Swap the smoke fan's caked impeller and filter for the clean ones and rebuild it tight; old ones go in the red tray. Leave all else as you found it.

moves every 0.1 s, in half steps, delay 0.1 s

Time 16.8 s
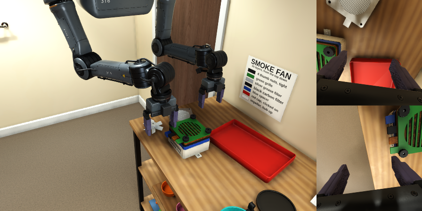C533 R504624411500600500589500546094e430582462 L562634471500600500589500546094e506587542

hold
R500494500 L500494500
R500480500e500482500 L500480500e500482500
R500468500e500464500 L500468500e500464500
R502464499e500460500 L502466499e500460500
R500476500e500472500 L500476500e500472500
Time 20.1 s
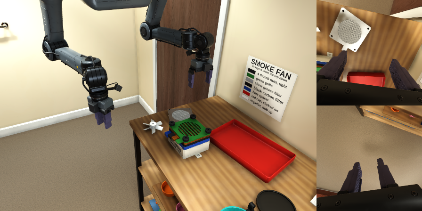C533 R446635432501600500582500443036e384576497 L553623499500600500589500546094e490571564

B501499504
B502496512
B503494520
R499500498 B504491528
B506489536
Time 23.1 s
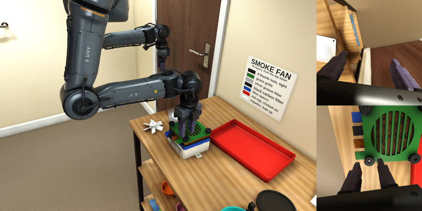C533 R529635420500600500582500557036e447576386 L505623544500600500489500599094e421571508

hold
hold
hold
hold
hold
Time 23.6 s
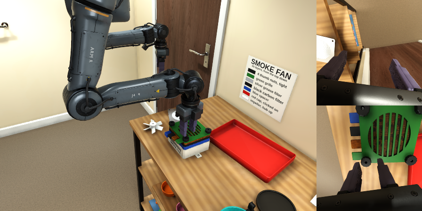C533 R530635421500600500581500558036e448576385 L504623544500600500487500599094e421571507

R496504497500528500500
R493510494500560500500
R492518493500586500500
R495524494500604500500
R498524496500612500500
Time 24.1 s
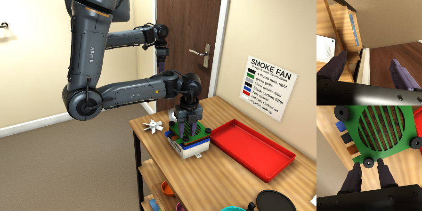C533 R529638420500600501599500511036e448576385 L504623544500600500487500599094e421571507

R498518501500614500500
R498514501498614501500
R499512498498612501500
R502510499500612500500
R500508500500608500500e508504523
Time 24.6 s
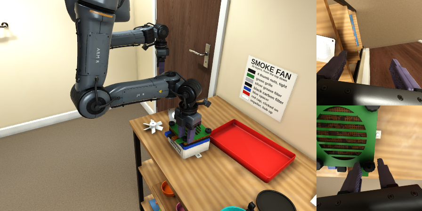C533 R529643419500600500556500417036e452578390 L504623544500600500487500599094e421571507

R500506500500592500500e502502510
R498504496500572500500
R500502500500540500500
Re500498496
hold
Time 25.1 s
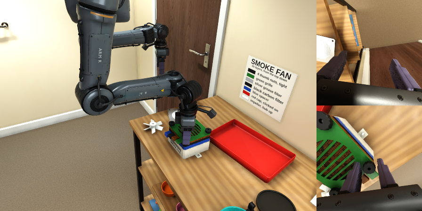C533 R529644419500600500495500400036e454579395 L504623544500600500487500599094e421572507

R499500498500500500500
hold
R498500501500500500464
R498500501
hold
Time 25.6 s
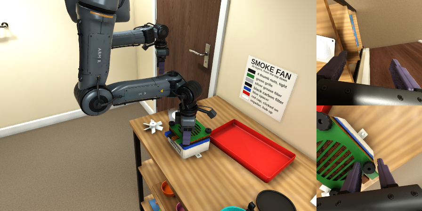C533 R529644419500600500494500400036e453578394 L504623544500600500487500599094e421572507

hold
hold
hold
hold
hold
R500500500500492500500
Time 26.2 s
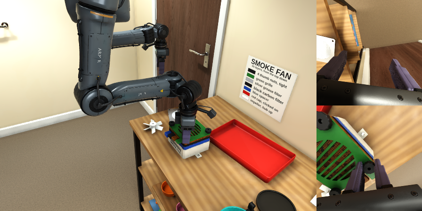C533 R529644419500600500494500400025e453578394 L504623544500600500487500599094e421572507

R500500500500450500500
R500500500500406500500
R500500500500386500500
R500500500500382500500
R500500500500384500500
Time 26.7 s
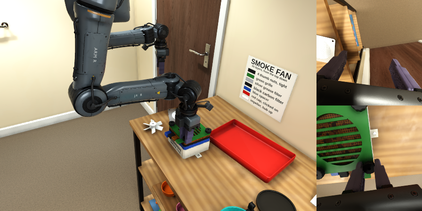C533 R529644419500600500560500420025e450577392 L504623544500600500487500599094e421572507

R501500502500384500500
R501500502500384500500
R501500502500384500500
R499500503500384500500
R499500503500384500500
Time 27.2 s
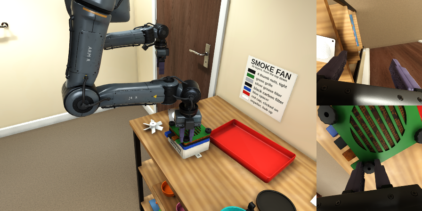C533 R529644419500600500598500518025e446576390 L504623544500600500487500599094e421572507

R499500503500386500500
R499500503500386500500
R498500501500384500500
R498500501500384500500
R498500501500384500500
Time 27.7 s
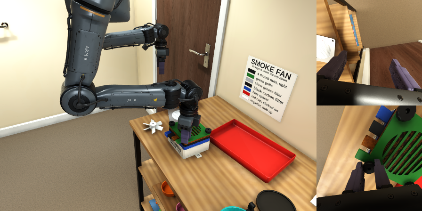C533 R529644419500600500529500596025e444575390 L504623544500600500487500599094e421572507

R498500501500384500500
R498500501500384500500
R498500501500384500500
R498500501500384500500
R498500501500386500500e523506507
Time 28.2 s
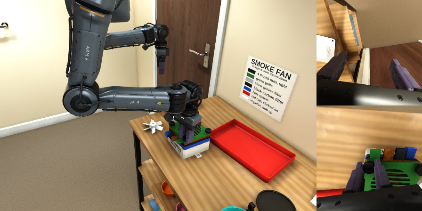C533 R529644419500600500427500568025e446576390 L504623544500600500487500599094e421572507

R498500501500386500500
R498500501500384500500
R498500501500384500500
R498500501500384500500e519504502
R500500500500384500500e507502501
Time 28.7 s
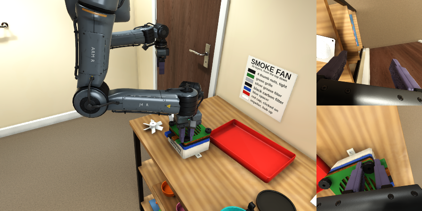C533 R529644419500600500403500476025e453578392 L504623544500600500487500599094e421572507

R500500500500384500500e503500501
R500500500500384500500e499500503
R500500500500384500500e499500503
R500500500500384500500e498500501
R500500500500384500510e500498500
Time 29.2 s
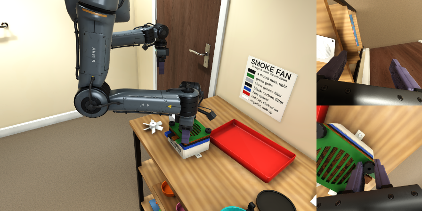C533 R529644419500600500489500401025e454578392 L504623544500600500487500599094e421572507

R500500500500384500508e500500500
R500500500500392500500e501500502
R500500500500432500500
hold
R500500500500496500500
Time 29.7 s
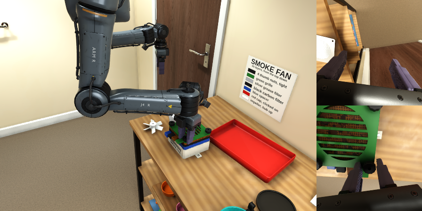C533 R529644419500600500568500426033e454578392 L504623544500600500487500599094e421572507

hold
hold
hold
R500500500500550500500
R500500500500600500500
R498500501500616500500
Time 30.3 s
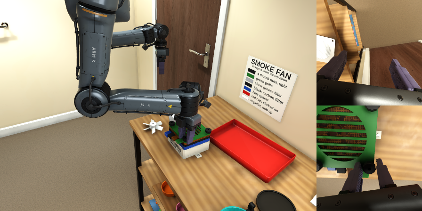C533 R529644419500600500556500417033e453578392 L504623544500600500487500599094e421572507

R500500500500616500500
R500498500500614500500
R500498500500614500500
R500500500499614498500
R502500499499616498500
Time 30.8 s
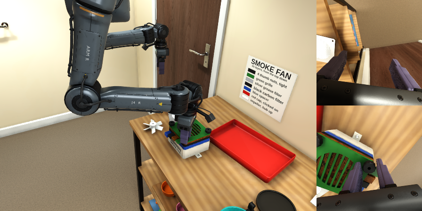C533 R529644420499600500451500413033e447576392 L504623544500600500487500599094e421572507

R500500500500616500500
R500500500500616500500
R500500500500614500500
R499500498500614500500
R500500500500616500500
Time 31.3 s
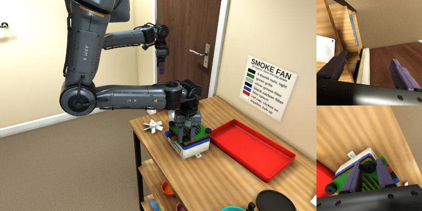C533 R529644420500600500400500494033e444575390 L504623544500600500487500599094e421572507

R500500500500616500500
R502500499500616500500
R500500500498616501500
R500500500498614501500
R502500499500614500500
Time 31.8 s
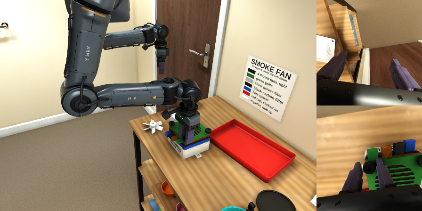C533 R528644420500600500460500592033e445575389 L504623544500600500487500599094e421572507

R500500500500616500500e521506512
R500500500500616500500
R502500499500614500500
R499502498500614500500
R500500500500614500500
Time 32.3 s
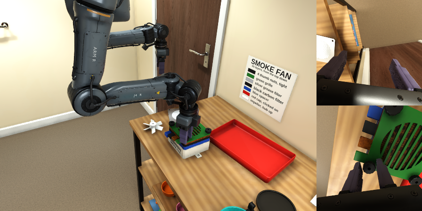C533 R529644419500600500564500577033e450577392 L504623544500600500487500599094e421571507

R500500500498616501500e521506499
R500500500498616501500e513504490
R499500498500616500500e504502494
R500500500500616500500e500502500
R501500502500616500500e499500498
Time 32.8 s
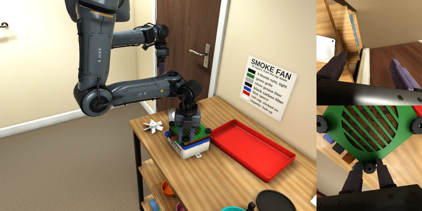C533 R529644419500600500597500478033e454578393 L504623544500600500487500599094e421571507

R500500500500616500500e500500500
R499500498500616500467e500500500
R500500500500616500500e500500500
R500500500500608500500e501500502
R500500500500566500500
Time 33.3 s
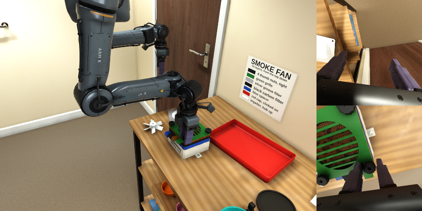C533 R529644419500600500524500403027e454578393 L504623544500600500487500599094e421571507

R500500500500514500500
R500500500500454500500
R500500500500408500500
R500500500500388500500
R500500500500382500500
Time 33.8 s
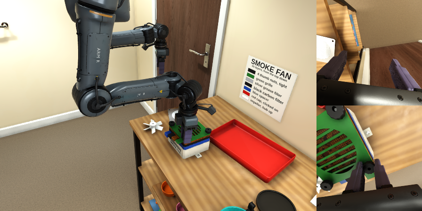C533 R529644419500600500520500402024e452578392 L504623544500600500487500599094e421571507

R500500500500382500500
R500500500500382500500
R501500502500384500500
R501500502500384500500
R501500502500384500500
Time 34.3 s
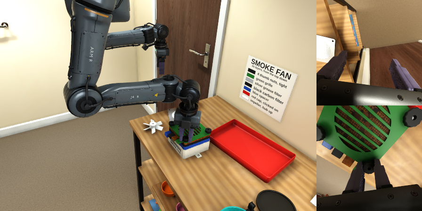C533 R529644419500600500596500474024e447576389 L504623544500600500487500599094e421572507

R499500503500384500500
R499500503500386500500
R499500503500384500500
R499500503500384500500
R499500503500384500500
